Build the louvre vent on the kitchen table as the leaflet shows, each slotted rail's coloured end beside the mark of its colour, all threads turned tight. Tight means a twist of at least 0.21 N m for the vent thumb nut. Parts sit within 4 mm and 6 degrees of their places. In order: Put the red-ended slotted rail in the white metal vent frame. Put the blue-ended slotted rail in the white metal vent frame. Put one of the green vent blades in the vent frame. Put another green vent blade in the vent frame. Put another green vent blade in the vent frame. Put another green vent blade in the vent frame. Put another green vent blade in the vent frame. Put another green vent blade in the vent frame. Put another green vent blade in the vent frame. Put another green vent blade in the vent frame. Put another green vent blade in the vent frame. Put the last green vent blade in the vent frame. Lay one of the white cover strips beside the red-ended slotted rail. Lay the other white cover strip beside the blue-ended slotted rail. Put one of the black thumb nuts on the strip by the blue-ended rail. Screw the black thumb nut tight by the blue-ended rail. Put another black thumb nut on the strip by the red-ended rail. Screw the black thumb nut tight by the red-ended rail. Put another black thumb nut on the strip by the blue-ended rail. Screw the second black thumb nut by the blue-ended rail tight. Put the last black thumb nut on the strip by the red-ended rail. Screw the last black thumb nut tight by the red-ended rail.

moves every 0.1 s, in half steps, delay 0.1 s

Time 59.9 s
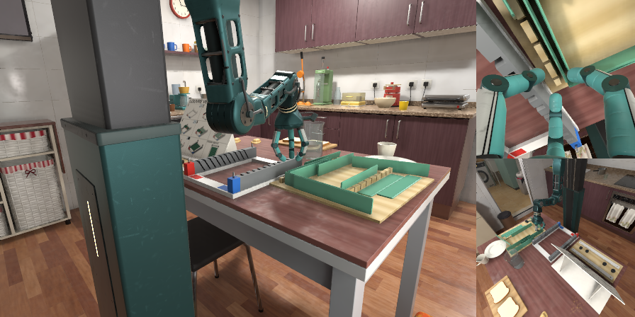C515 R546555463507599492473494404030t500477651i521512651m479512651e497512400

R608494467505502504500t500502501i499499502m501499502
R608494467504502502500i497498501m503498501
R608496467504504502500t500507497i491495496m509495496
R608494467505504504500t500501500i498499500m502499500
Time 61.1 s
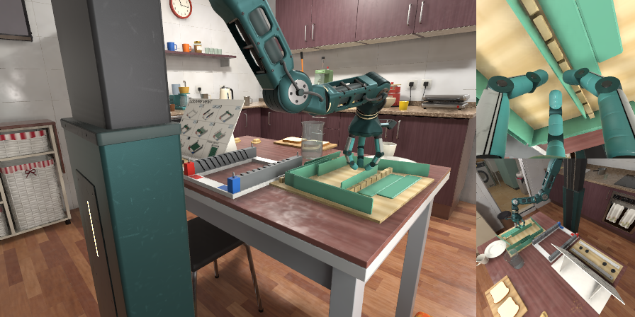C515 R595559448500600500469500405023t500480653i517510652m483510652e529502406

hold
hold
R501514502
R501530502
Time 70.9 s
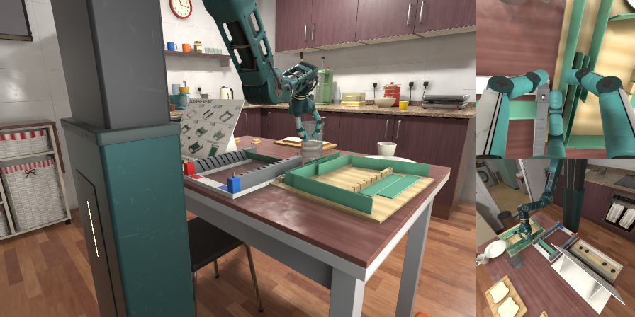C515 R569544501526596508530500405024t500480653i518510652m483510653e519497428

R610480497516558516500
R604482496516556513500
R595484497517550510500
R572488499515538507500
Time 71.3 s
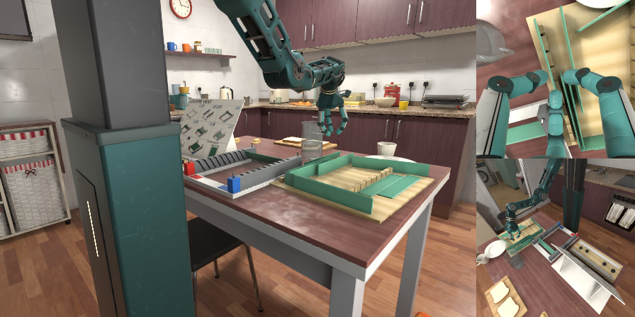C515 R591540501517598509488511401024t500480653i518510652m483510653e532487432

R548492499511526502500
R522496500
R507498500502504499500
hold
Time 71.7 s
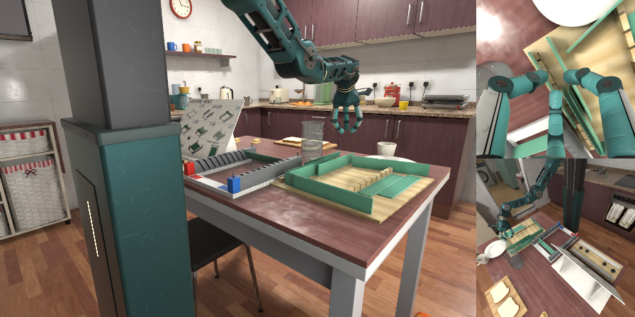C515 R602538501516598513468518407024t500480653i518510652m483510653e538482433

hold
hold
hold
R498504501
R498516501e500516500
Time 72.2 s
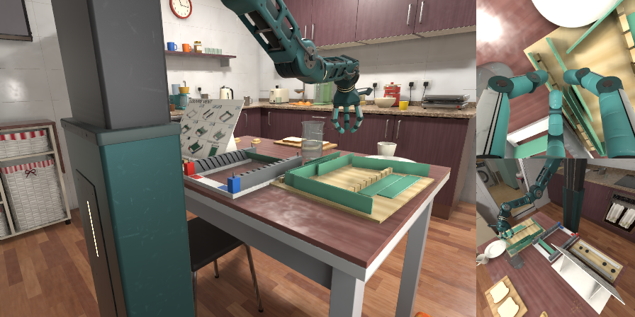C515 R603538501516598513468518407024t500480653i518510652m483510653e538482433

R500532500e500534500
R500548500e500546500
R503556501e500546500
R500556500e500546500
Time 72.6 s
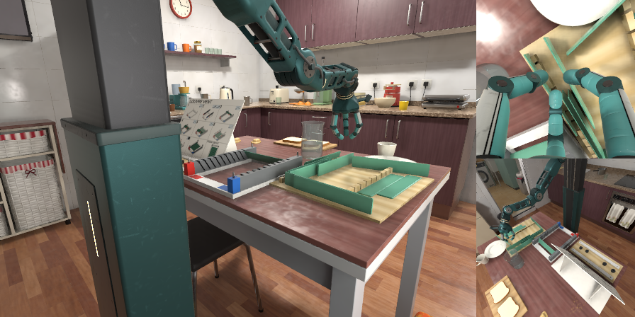C515 R602546501516598513468518407024t500480653i518510652m483510653e538487433

R500550500e500546500
R500546500e500546500
R500538500e499548498
R500524500e499542498
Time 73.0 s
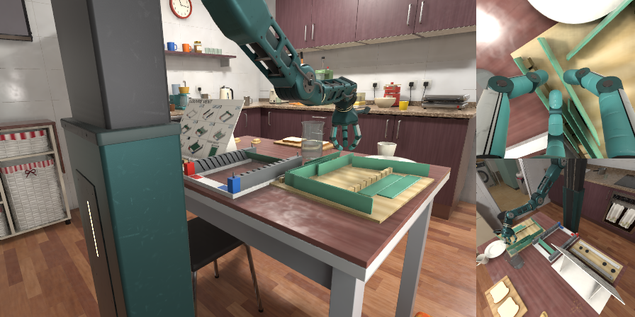C515 R602556501516598513468518407024t500480653i518510652m483510653e539497433

Re499522498
hold
hold
hold
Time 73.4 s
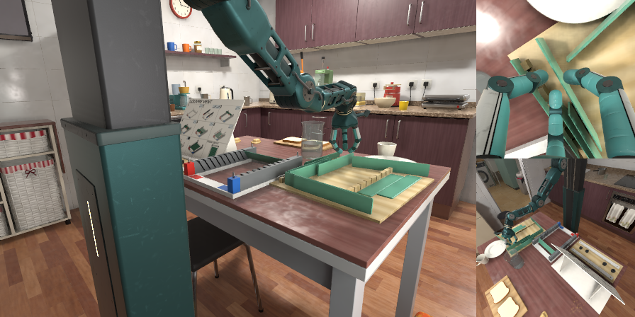C515 R603558501516598513468518407024t500480653i518510652m483510653e538502433

hold
R500516500
R501532502
R500540500
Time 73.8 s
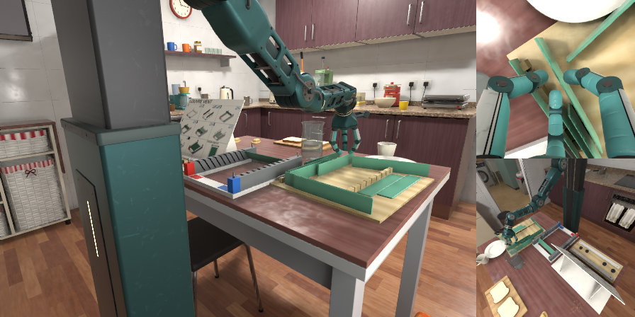C515 R602560501516598513468518407024t500480653i518510652m483510653e538502433

R500536500
R500522500
hold
hold
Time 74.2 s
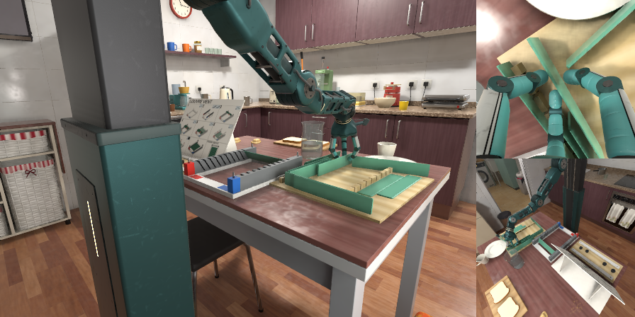C515 R603566501516598513468518407024t500480653i518510652m483510653e539500434

Rt500503500i498499500m503498500
Rt500505500i496498500m505497500
Rt500505500
Rt500505500i496498500m505497499
Rt500505500i496498500m505497499
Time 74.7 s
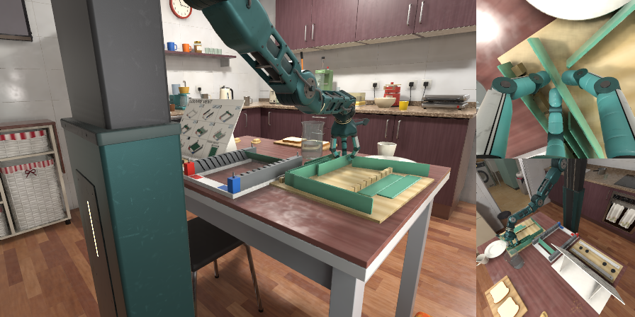C515 R603566501516598513468518407016t500484653i515509652m486508653e539500434

Rt500505500i496498500m505497500
Rt500505500i496498500
Rt500505500i496497500m504498500
Rt500501500i500500499m505497500
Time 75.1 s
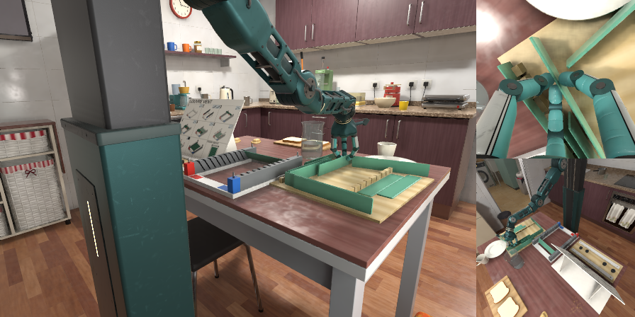C515 R603566501516598513468518407006t500490653i512507653m491505653e539500434

Rt500505497i492496496m507496496
Rt500514491i481489487m518490487
Rt500522485i471483478m526485477
Rt500522485i470483476m527485476
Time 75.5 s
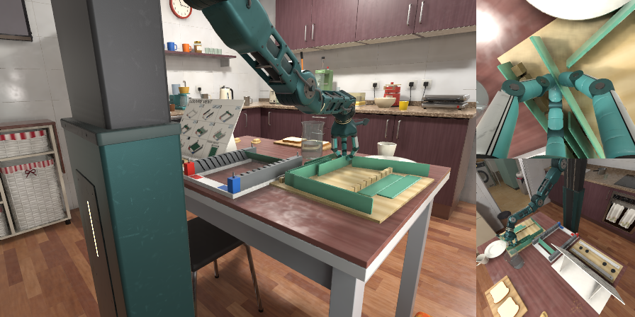C515 R603566501516598513468518407003t500492652i511507653m493504653e539500434

Ri471483477m527484476
hold
R500500500
hold
R500498500
R500484500
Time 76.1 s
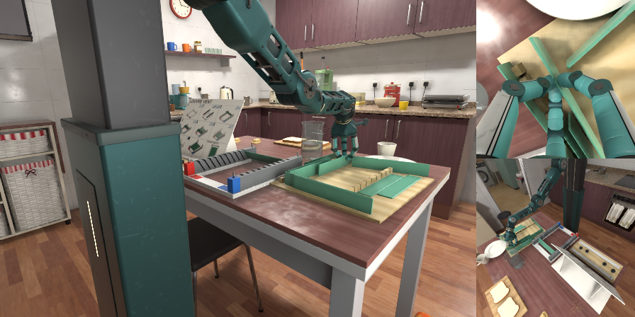C515 R603566501516598513468518407000t500494651i510506652m495503651e539500434

R500466500
R498440501
R493422500500498500500
R462430502497484495500m527485477
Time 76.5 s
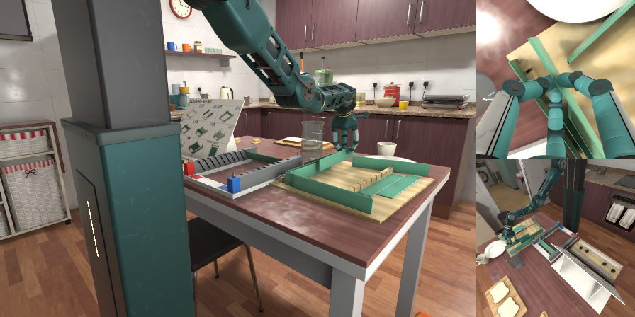C515 R603558501516598514468518407000t500494651i510506652m495503651e538502433

R426454502492468491500
R399478504486456487500
R389490504486452487500
R383496503487448485500
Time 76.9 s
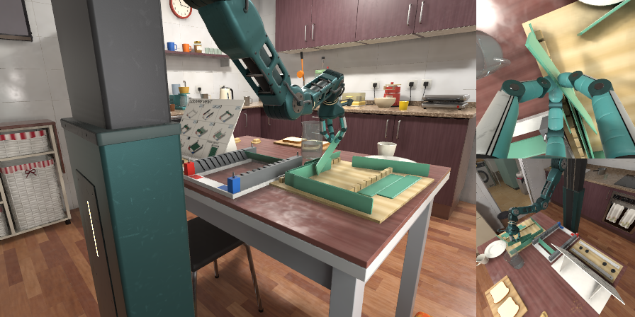C515 R587549502520597512491514401000t500494651i510506652m495503651e531509431

R385494502490448485500
R383494503491448484500
R386492503491448484500
R384492505493446483500
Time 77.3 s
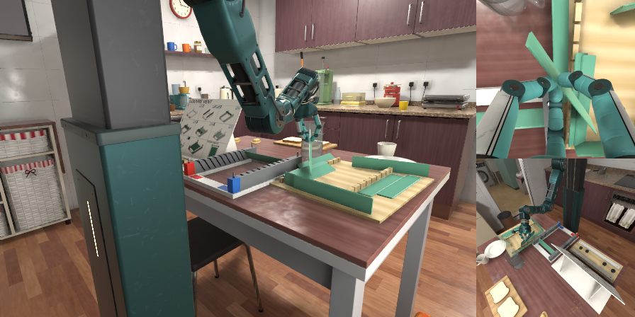C515 R567547502526595514523508403000t500494651i510506652m495503651e519518428

R384492505495446482500
R385494502499446481500
R385496502500446483500
R386498501502446482500
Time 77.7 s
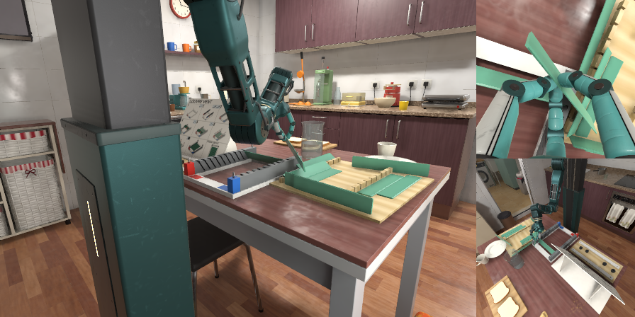C515 R541545503533591524562499421000t500494651i510506652m495503651e508523424

R385502502504446481500
R386508501505446482500
R390516503507448485500
R400524503508450487500
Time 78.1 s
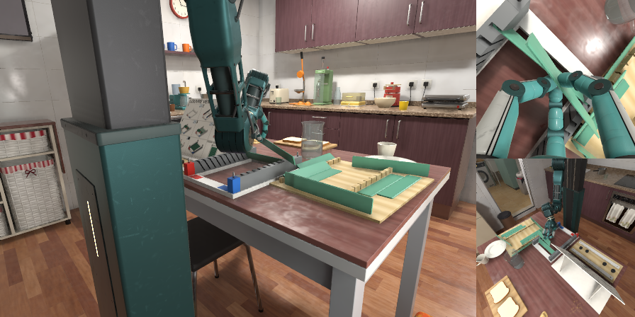C515 R518546503533586539586490449000t500494651i510506652m495503651e498528417

R414530506509456489500
R450532508505470494500
R484532511503486498500
R502520511
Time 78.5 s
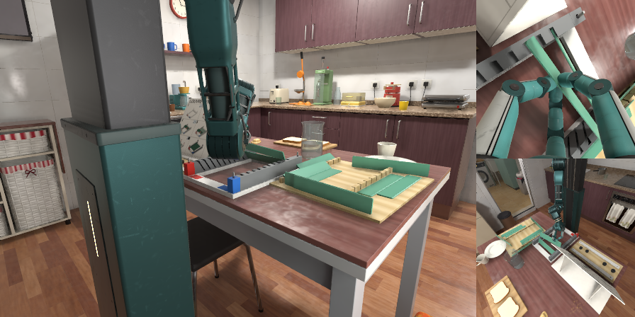C515 R503552505527581552595485473000t500494651i510506652m495503651e493530411

R503510505
hold
hold
R502502499499502498500
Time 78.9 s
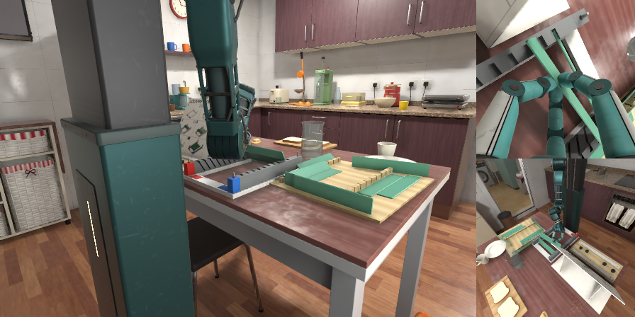C515 R503554506527581552595485473000t500494651i510506652m495503651e493530411

R501504502498504497500
R501506502495508496500
R499506503494510495500
R501508502495510493500
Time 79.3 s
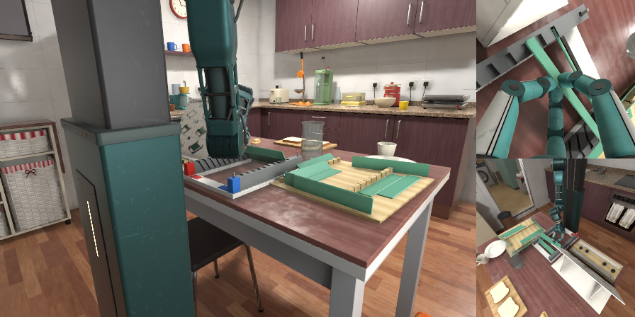C515 R504555506531582549594482470000t500494651i510506652m495503651e493530412

R501508502495510493500
R500508500495508493500
R500506500495506496500
R500504500497504499500
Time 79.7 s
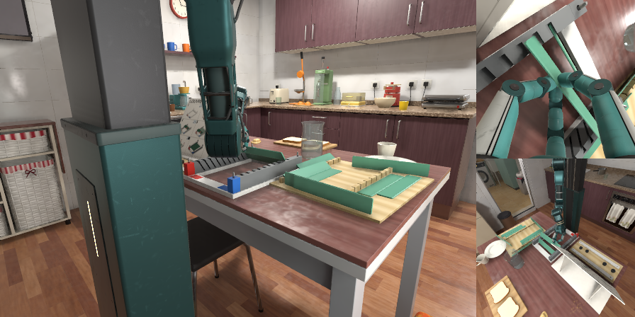C515 R504556506538581544591476465000t500494651i510506652m495503651e492530413

hold
hold
R500498500499502503500
R500496500496502505500
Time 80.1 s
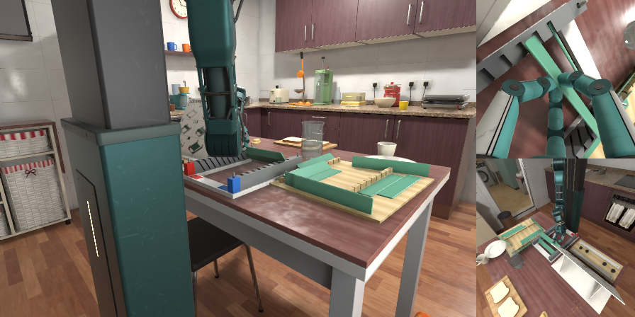C515 R504556506539582543590476464000t500494651i510506652m495503651e491529414

R498494501494502509500
R499492503494502509500
R500494500494502509500
R501496502494502509500
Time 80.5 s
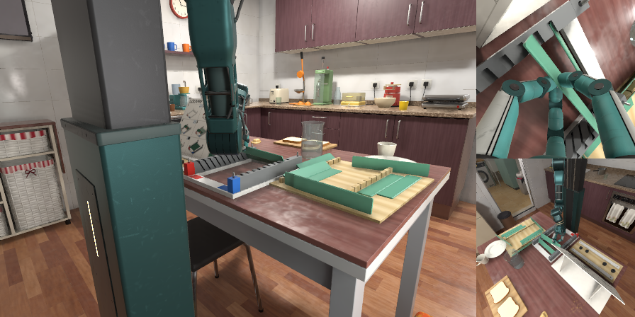C515 R504555506535585539591479464000t500494651i510506652m495503651e492529416

R504502502
R506510505
R507516507
R508520509
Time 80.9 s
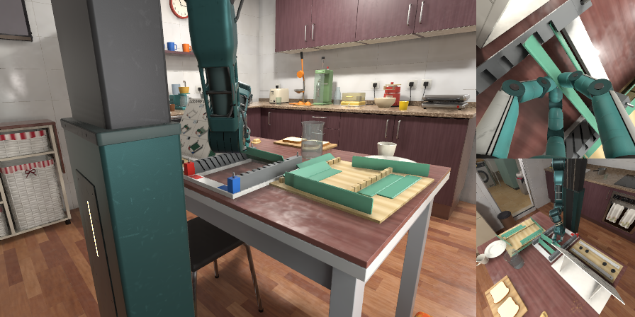C515 R505557507532587537591481464000t500494651i510506652m495503651e493528418

R511526509
R512530511
R512528511
R508524509
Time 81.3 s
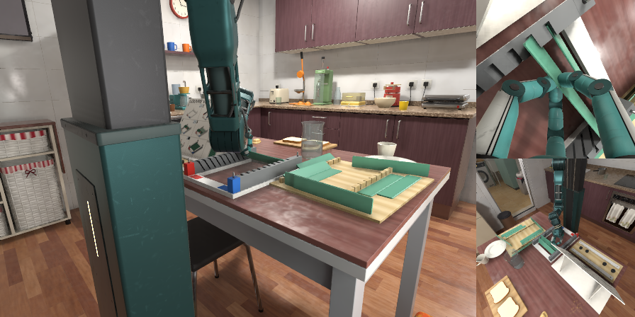C515 R507562509533587537591481464000t500494651i510506652m495503651e494528419

R506514505
R501506502
hold
hold
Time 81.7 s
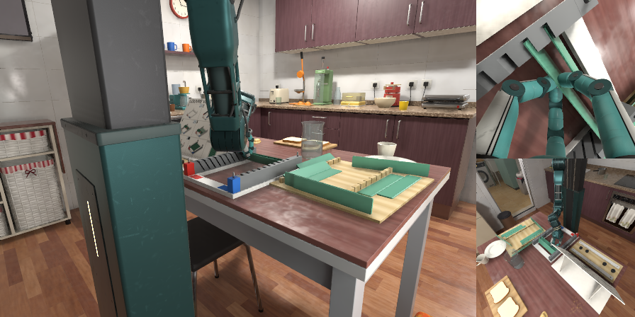C515 R508564510533587537591481464000t500494651i510506652m495503651e494527420

hold
R501504502
R504508502
hold
hold
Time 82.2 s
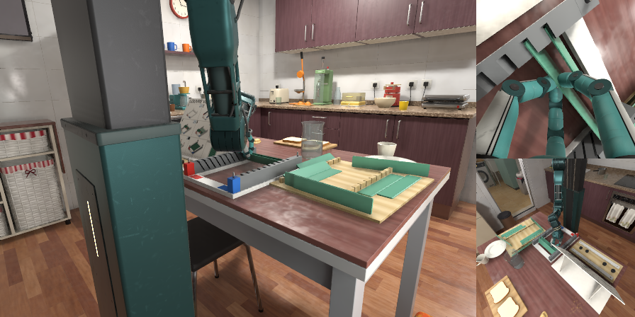C515 R508565510533587537591481464000t500494651i510506652m495503651e494527420

hold
Rt500518488i474485480m523486480
Rt500507495i485491490m512493491
Rt500495500i499499498m497502499
Rt500490502i504502501m491505502
Ri504502501m492505502
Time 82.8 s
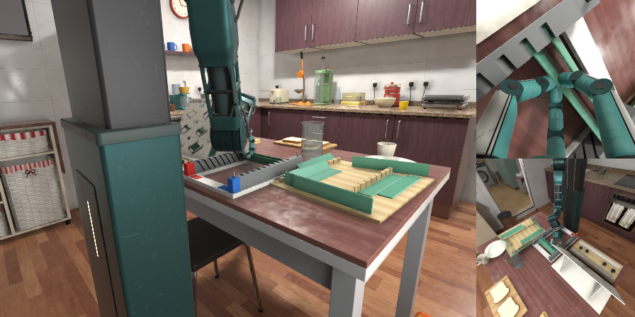C515 R509565510533587537591481464003t500491651i511507652m493504651e494527420

Rt500492502i503502501m493504502
Rt500498500
Rm499501500
Rt500501500i499500500
hold
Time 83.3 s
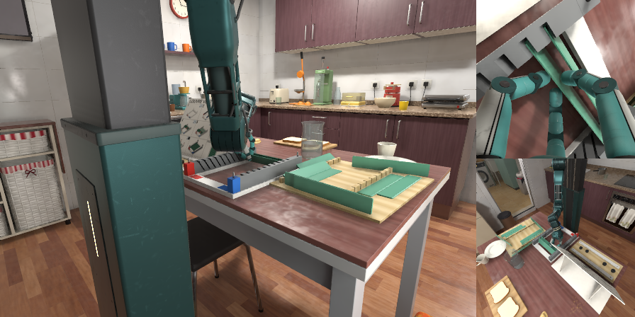C515 R509565510532587537591481464017t500483652i515508653m486508653e494527420

hold
R494486495t500496500i503502500m497502500
R488470489
R486442487499498498500
R495426493498494494500m498501500
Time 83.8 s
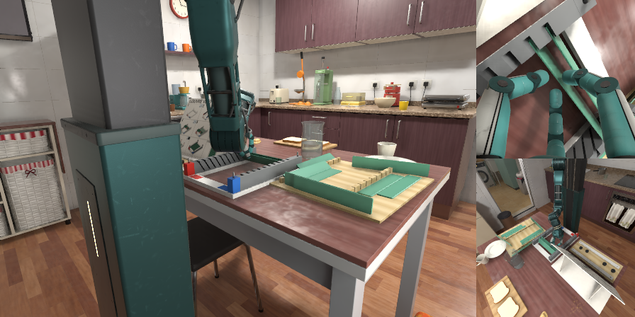C515 R507561509532587537591481464022t500480653i516510653m484509653e494528419

R522440511497480478500t500494500i506503500m494503500
R549472529494464460500t500493500i506504500m493504500
R562494537491454452500
R562500537489450452500m497502500
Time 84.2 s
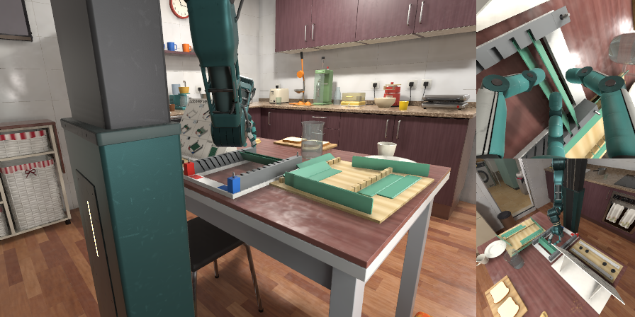C515 R513551512542581542591463481034t500474653i522512653m478513653e495525424

R557500536488450455500
R550498534487448456500
R543500534486446459500
R539502532486444461500
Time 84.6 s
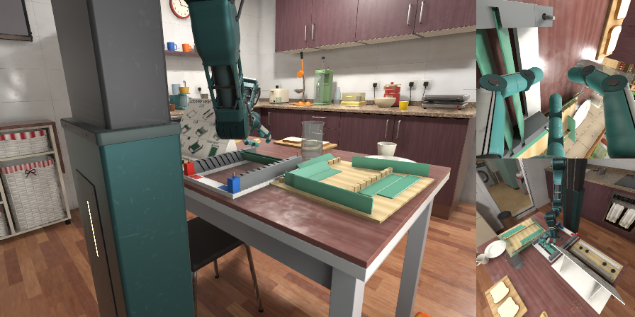C515 R524551520549570552575436516038t500473653i523513653m476514653e497522431

R535504529482442464500
R531504527479442466500
R526506523478442469500
R524506520480442470500
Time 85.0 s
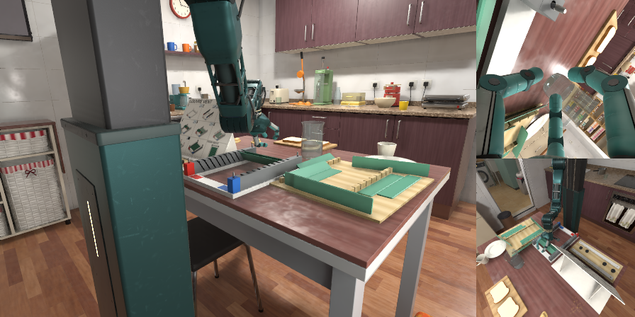C515 R531552526542566562543425550038t500473653i523513653m476514653e500518436

R521508517476442473500
R519510514475440474500
R520510511473440475500
R518512505473442475500
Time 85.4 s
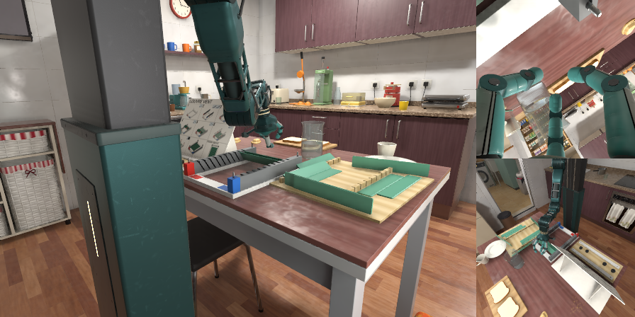C515 R535554529528570566503431572038t500473653i523513653m476514653e502514441

R518512502471442476500
R518512497470442477500
R520510491468442478500
R523510487468442481500
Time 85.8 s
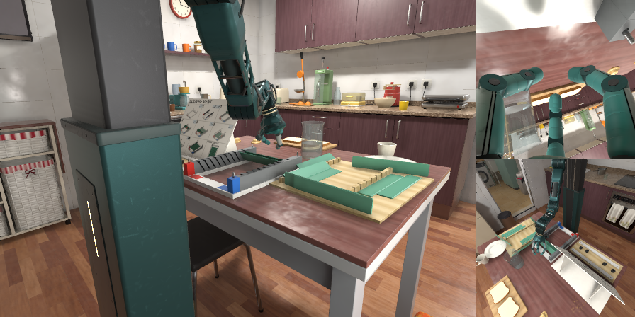C515 R539556530514579560462449577038t500473653i523513653m476514653e505510445

R525510483466442482500
R528508481463444482500
R530504477463444482500
R533502475461444483500
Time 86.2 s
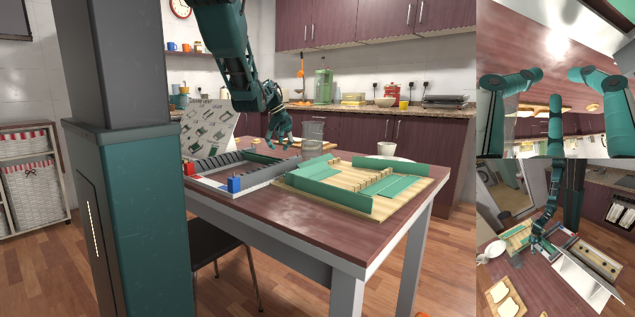C515 R544559525504591542427474563038t500473653i523513653m476514653e508505449

R537498469460446484500
R541494467460448484500
R544490465457448483500
R547486465455448485500
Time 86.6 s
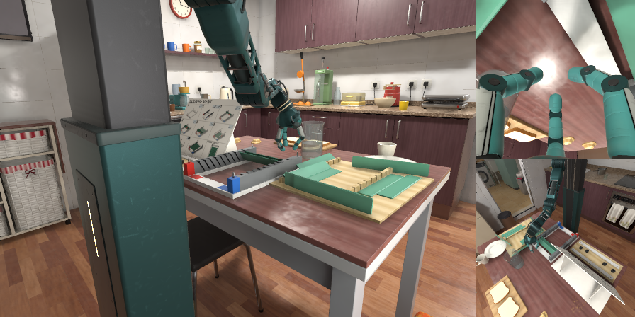C515 R552558518504599516406498535038t500473653i523513653m476514653e511500453

R549482466454450486500
R552478466454452486500
R551476468455456485500
R546478468459460482500
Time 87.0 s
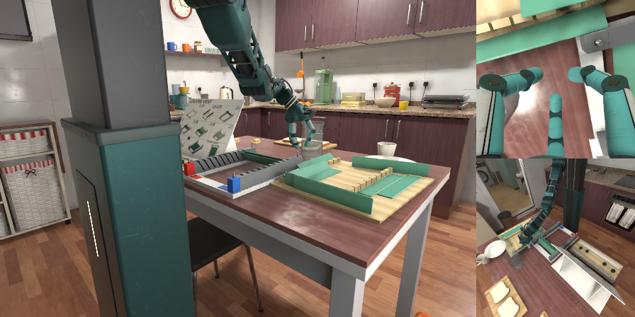C515 R562554511513598486401513498038t500473653i523513653m476514653e514494456

R535482473470470484500
R525488483480478489500
R513494491491488494500
R505498497496496498500
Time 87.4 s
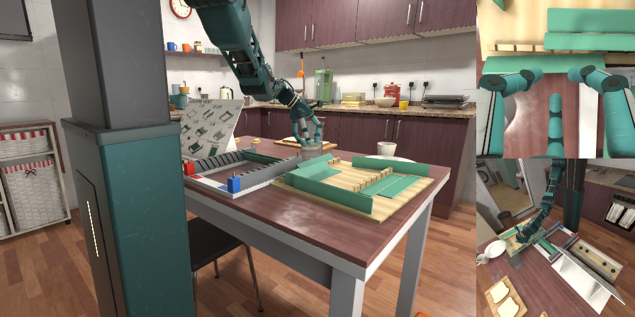C515 R569551506527592472405520475038t500473653i523513653m476514653e514493457

hold
hold
R498502501
R498510501e498510501
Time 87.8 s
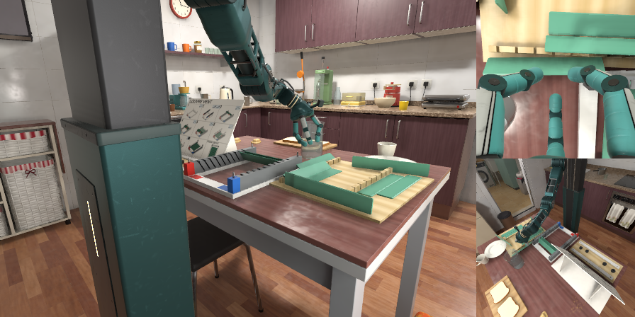C515 R570551506527592471405520474038t500473653i523513653m476514653e514494456

R500526500e500526500
R499544498e500542500
R500554500e500544500
R500554500e501544502
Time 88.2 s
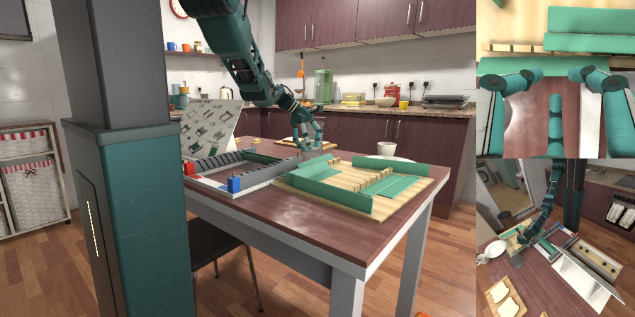C515 R569557506527592471405520475038t500473653i523513653m476514653e514498456

R501546502e500542500
R500534500e499546498
Re499532498
hold
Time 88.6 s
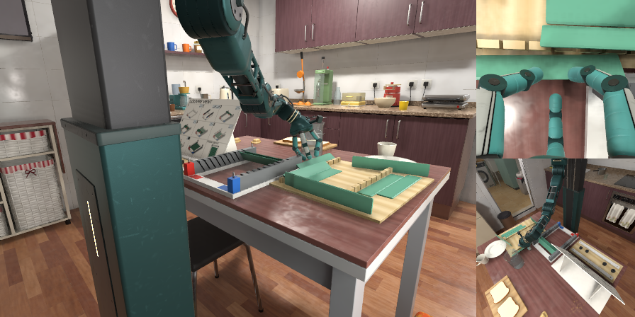C515 R570565506527592471405520475038t500473653i523513653m476514653e514507457

hold
hold
hold
R507508493
R514516485
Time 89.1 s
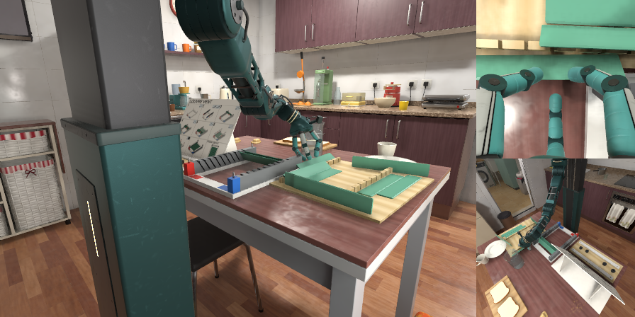C515 R570566506527592471405520475038t500473653i523513653m476514653e514508456

R519520482
R517518483
hold
R504504495
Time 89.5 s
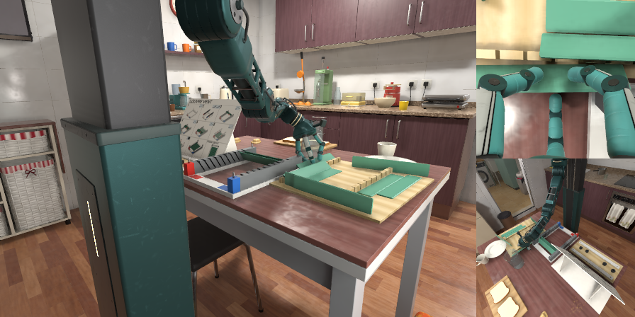C515 R573569503527592471405520475038t500473653i523513653m476514653e516511454

hold
Rt500503500i497498500m503498500
Rt500505500i495497500m505497500
Rt500505500
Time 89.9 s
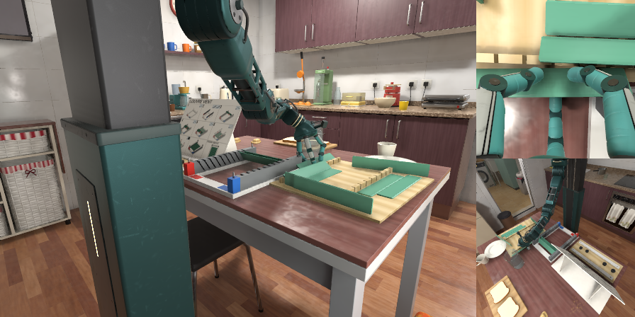C515 R573570502527592471405520475035t500474653i522513653m477513653e516511454

Rt500505500i495497500m505497500
Rt500505500i495497500m505497500
Rt500502499i496498498m503498498
Rt500509496i488493494m512493494
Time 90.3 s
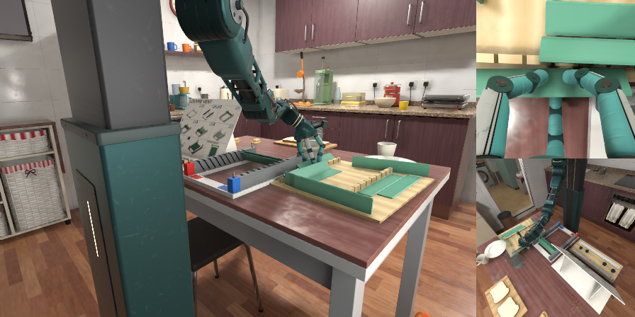C515 R573570502527592471405520475022t500481653i516509653m483510653e516511454

Rt500502499i497498499m503499499
Rt500507498i492495497m508495497
Rt500509496i486492492m514492492
Rt500510495i486492491m515491491
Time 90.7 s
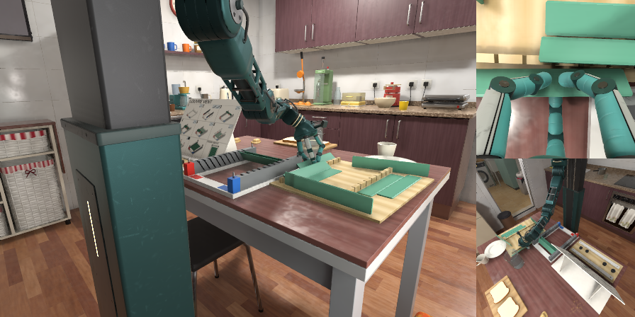C515 R573569502527592471405520475011t500486650i512507651m487507651e516511454

R502498499t500512493i480489486m520488486
R503496498t500508496i482490488m519489488
R505494494t500508496i482490488m520489487
R505490494m519489488
